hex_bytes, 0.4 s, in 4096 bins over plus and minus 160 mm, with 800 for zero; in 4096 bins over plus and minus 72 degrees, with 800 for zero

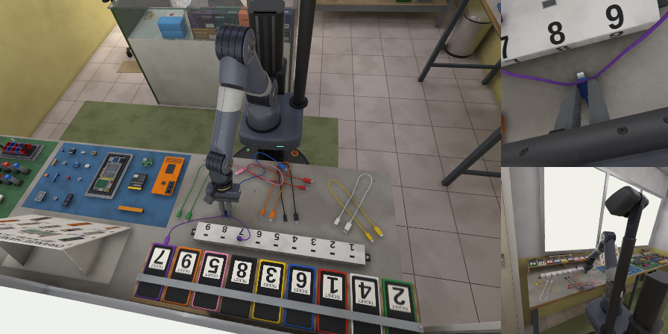R -160 893 384, -4 94 -34, -99 0 12, 12. Base. Camera 908, -7 84 54, 100 8 0

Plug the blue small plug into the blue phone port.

7A28387527E7801843F0C800800800
